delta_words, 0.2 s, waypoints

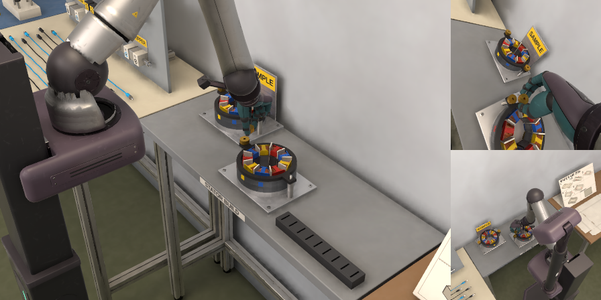R 43 829 1255, 1 100 1, 31 -1 95, 18, tips 15 30 125, 24 63 125, 6 63 125, -10 43 56, -22 42 51. Base. Camera 1806, -1 58 81, 100 2 0

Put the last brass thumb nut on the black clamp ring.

R right 17 down 2 near 25 ccw 23 close 14t500512497i499495498m500493497r500500500l500500500
